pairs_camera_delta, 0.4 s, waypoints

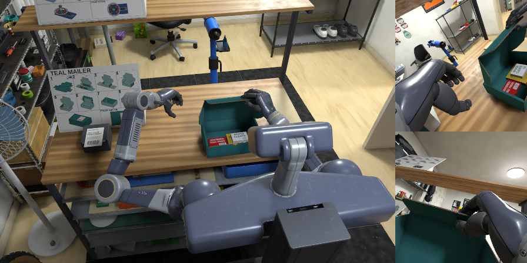R 195 -135 1280, -68 -22 70, -9 -92 -38, 0, tips 16 44 123, 20 56 126, 4 56 126, -13 55 123, -28 54 110. L -85 -91 1241, 33 51 79, -36 84 -40, 44, tips 15 -18 124, 21 -76 125, 4 -76 125, -12 -77 122, -27 -79 109. Base. Camera 1926, -2 -71 -71

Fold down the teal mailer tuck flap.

R: position x=-2 y=+4 z=+18 rotation rx=-1.9 ry=+0.5 rz=+0.1 thumb thumb_x=+1 thumb_y=+17 thumb_z=-8 index index_x=+0 index_y=-14 index_z=-6 middle middle_x=+0 middle_y=-9 middle_z=-4 ring ring_x=+1 ring_y=-6 ring_z=-2 little little_x=+1 little_y=-3 little_z=-1 | L: position x=+0 y=-1 z=+3 rotation rx=-0.2 ry=+0.0 rz=+0.0 grip=-1 thumb thumb_x=+0 thumb_y=+1 thumb_z=+0 middle middle_x=+0 middle_y=+0 middle_z=+0 ring ring_x=+0 ring_y=+0 ring_z=+0 little little_x=+0 little_y=-1 little_z=+0
